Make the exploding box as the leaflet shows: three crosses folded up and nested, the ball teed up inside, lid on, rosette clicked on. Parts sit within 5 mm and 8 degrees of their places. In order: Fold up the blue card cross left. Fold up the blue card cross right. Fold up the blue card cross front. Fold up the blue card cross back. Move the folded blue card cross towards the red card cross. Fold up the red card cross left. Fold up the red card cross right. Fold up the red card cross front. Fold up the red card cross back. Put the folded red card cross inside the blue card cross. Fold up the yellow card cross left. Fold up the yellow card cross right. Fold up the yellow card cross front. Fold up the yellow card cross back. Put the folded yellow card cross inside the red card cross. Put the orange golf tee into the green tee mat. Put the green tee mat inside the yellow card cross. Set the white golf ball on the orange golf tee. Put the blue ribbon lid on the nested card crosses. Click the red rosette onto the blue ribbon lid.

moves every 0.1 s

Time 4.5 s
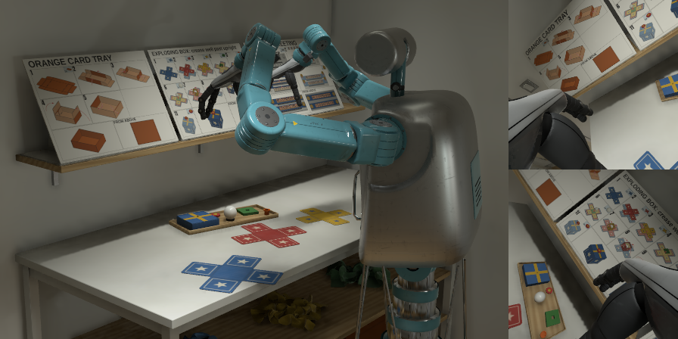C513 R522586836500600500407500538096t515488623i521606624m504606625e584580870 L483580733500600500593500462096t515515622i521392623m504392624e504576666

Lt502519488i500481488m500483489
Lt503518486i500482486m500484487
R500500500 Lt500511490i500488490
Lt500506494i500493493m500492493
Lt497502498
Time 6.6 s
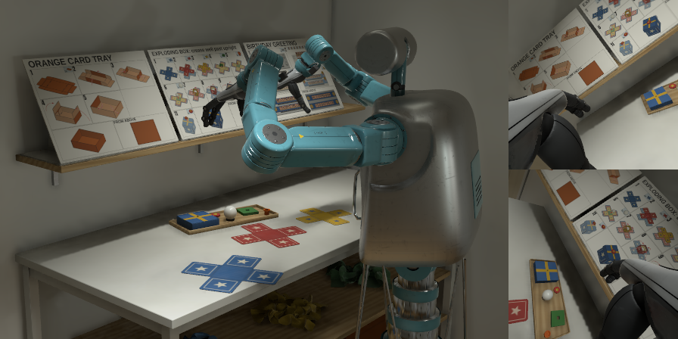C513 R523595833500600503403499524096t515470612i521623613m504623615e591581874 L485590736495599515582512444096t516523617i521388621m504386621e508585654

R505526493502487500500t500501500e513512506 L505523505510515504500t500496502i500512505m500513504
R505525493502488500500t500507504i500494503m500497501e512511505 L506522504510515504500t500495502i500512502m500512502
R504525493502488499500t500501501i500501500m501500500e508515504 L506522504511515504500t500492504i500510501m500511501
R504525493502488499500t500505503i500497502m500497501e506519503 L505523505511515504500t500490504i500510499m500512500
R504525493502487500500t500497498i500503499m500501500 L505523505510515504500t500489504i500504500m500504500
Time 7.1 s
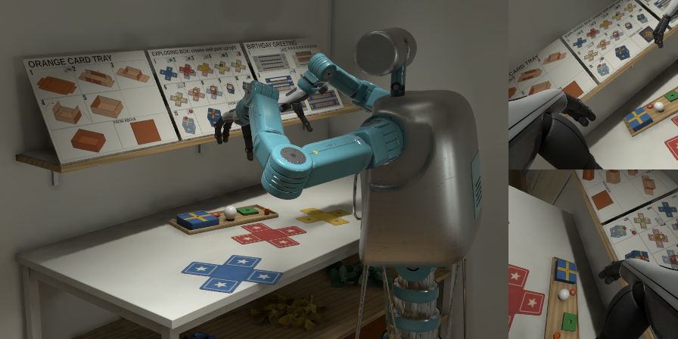C513 R526609829500600507400500500096t515474615i521620615m504621616e596589876 L488603740495594534562530427092t515514622i521407626m504405626e519595640

R505525494502487500500t500498499 L505522505510515504500t500489502i500504500m500504500
R505525493502488500500 L505521505510515504500t500490501m500503500
R504525493502488500500 L504522505510515504500t500493501m500501500
R504525493502487499500 L504522504510515504500t500486501i500510500m500506499
R504525493502487499500 L504522505510515504500t500498500i500500499m500501500
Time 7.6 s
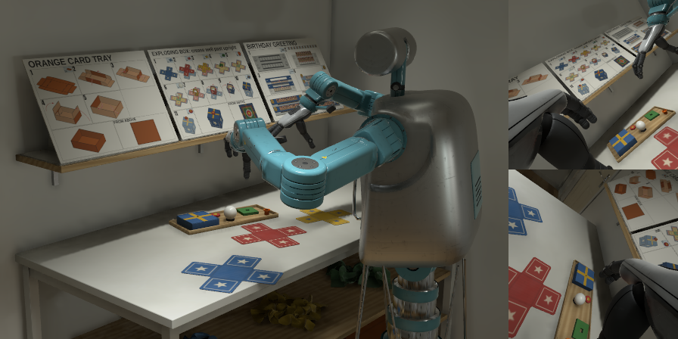C513 R528623825498599511403501476096t515473614i521621615m504621616e601596877 L491614743500586552537548420071t516498625i521413626m504410625e526598633

R504525494501488500500 L503522505510515504500t500500499i500498500
R505525494501488500500 L503523505510515505500t500502499
R505525493502488500500 L504523505510515505500
R505525493502487500500 L504523506510515505500
R505526493502487500500 L504523506510515505500
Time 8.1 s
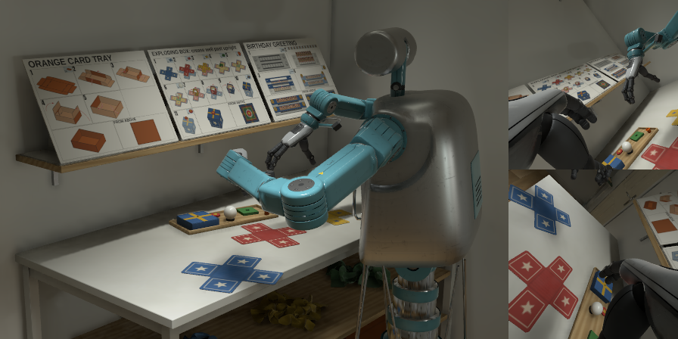C513 R530636822495599513411502454096t515472614i521621615m504621616e605602877 L493626746510575566511565425070t516496625i521411626m504411625e527612637

R505526493502488500500 L504524506510515504500e499534518
R504525493502488500500 L505524506510515504500
R504523494502489500500 L504524507510515505500
R504520495502490500500 L504525507509515505500
R503517495501492500500 L504524506509514504500
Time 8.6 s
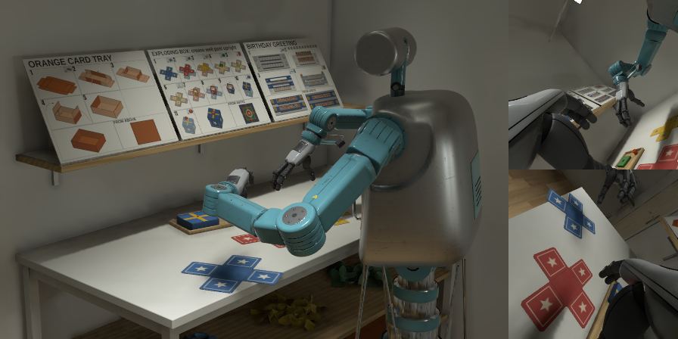C513 R533649819492598516423504436096t515472614i521621615m504621616e606606876 L496639750525562574486578439070t516496625i521411626m504411625e526630649

R502513496501495500500 L504518505507510503500
R501506498500497499500 L502509503503505502500
R501501500
R500499501500500500500
R500500500
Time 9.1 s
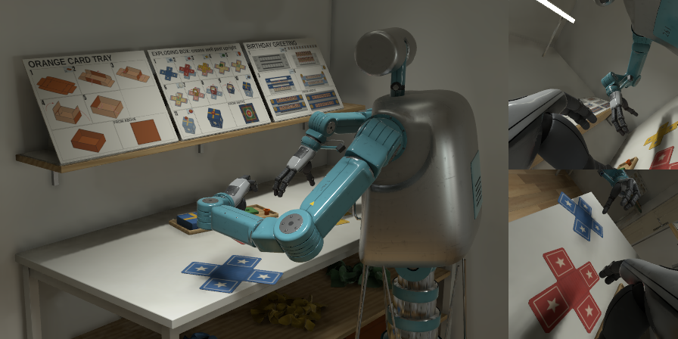C513 R533652818492598516427505432096t515472614i521621615m504621616e607608876 L498643751530558576478581446070t516496625i521411626m504411625e526635655

L500500500
hold
B500503500
B500512502
B501525505
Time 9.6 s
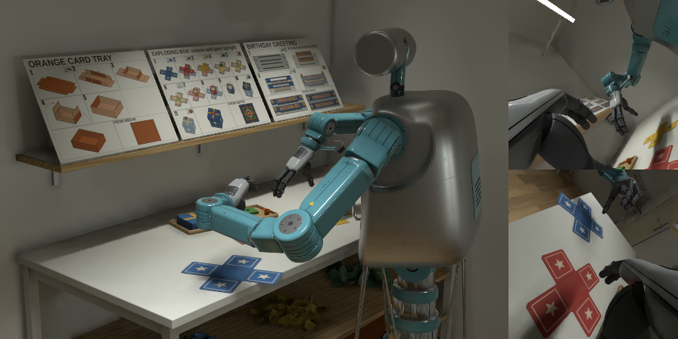C513 R532653814492598516427505432096t515472614i521621615m504621616e605608874 L496643748530559575478581446070t516496625i521411626m504411625e525634653

B501538507
B501548509
B501555510
B501559511
B501559511
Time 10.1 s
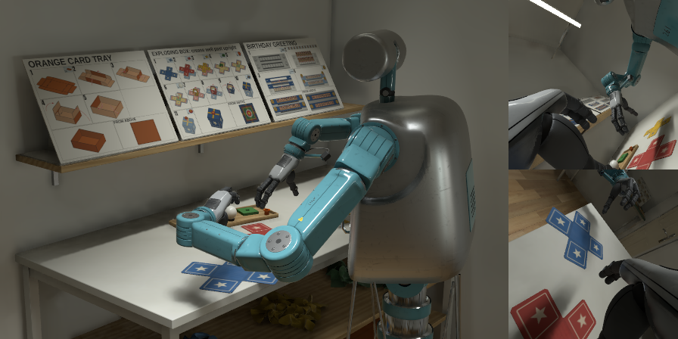C513 R517652784491598516430505429096t515472614i521621615m504621616e590608849 L485643716527559577480581445070t516496625i521411626m504411625e517634625

B501556510
B501550509
B501541508
B501529506
B501515503
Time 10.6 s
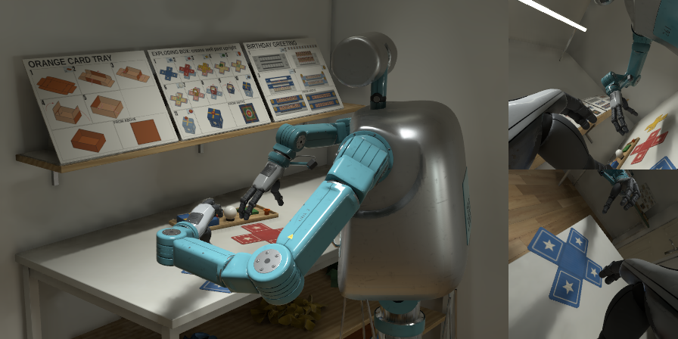C513 R507652759491598516432505427096t515472614i521621615m504621616e576608824 L476644691524558578482581445070t516496625i521411626m504411625e511634598

hold
hold
hold
hold
hold
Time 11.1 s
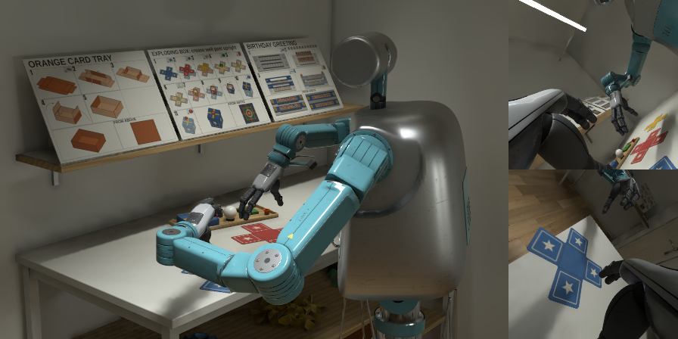C513 R507652760491598516432505427096t515472614i521621615m504621616e576608823 L476643691524558577482581444070t516496625i521411626m504411625e511634597

hold
R501510504 L499510496
R502522507 L498522492
R502535506 L499533494
R501542502 L500540498
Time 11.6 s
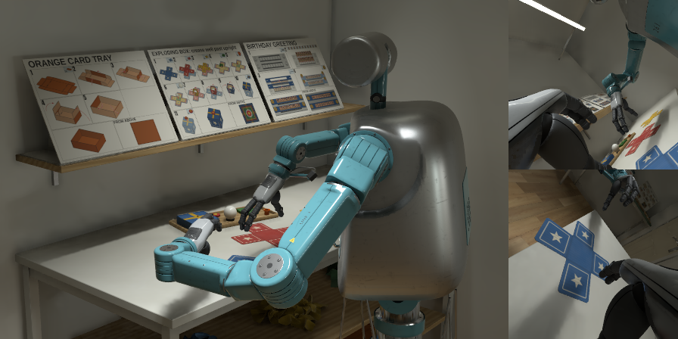C513 R508664762491598515432505427096t515472614i521621615m504621616e579610823 L476654689524558577482581445070t516496625i521411626m504411625e513637598

R499540498 L501539502
R499534495 L502534504499500500500e501509511
R499525495 L502526505
R499518496 L501517504
R499509498 L500509502
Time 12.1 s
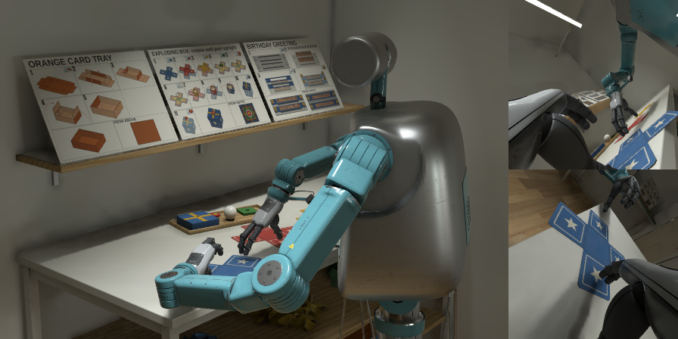C513 R507678760491598516432505427096t515472614i521621615m504621616e578618820 L476669691525559577482581444070t516496625i521411626m504411625e514643604

R500503499
L500500500
hold
R500500500 L500501500
R500505500 L501505504
R500511500 L503509507500499499500
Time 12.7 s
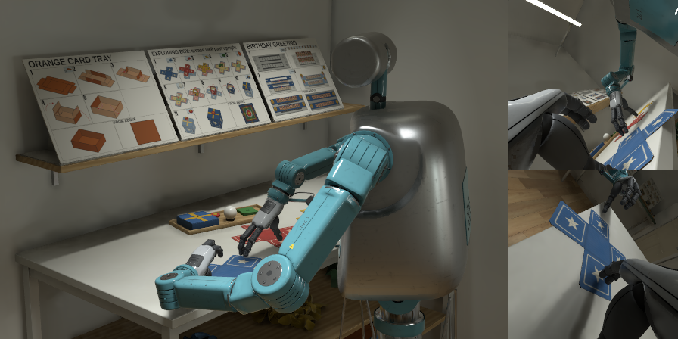C513 R507679760491598516432505427096t515472614i521621615m504621616e578619820 L476669691524559577482581444070t516496625i521411626m504411625e514643606

R500512500 L503509508
R500510500 L502507507
R500507500m500501500 L502504506
L502503506t499501500
L502502507
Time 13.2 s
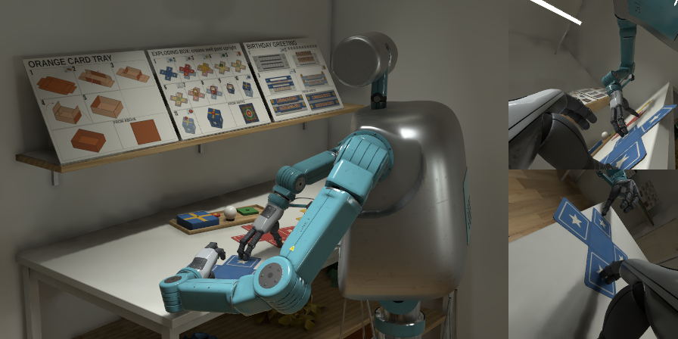C513 R507682760489598514432503427096t515472614i521622614m504621615e579620819 L478672695524559577483581444068t516494625i521411626m504411625e514645608

L502501507t499503500
L502497507t499503500
Rm501502501 L501493506503501499500
Ri501499500 L500488503507501498500
L500485501509500498500t500495500
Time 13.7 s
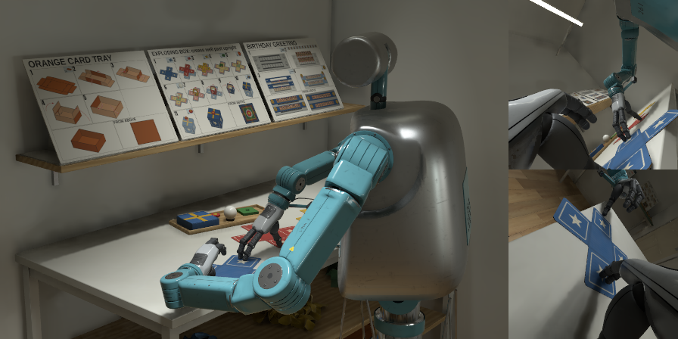C513 R507682760489598514432502427096t515472614i521622614m504622615e579620820 L478669696525556579483583446076t515502624i521411626m504411625e515645608

L501484502507500498500t500493500
L502484505t500492500e499498498
Ri501500500 L503484510500500500500t501491501e497495496
L504485514497500501500e495494496
Rm502500500 L505487517492501502500t500492501
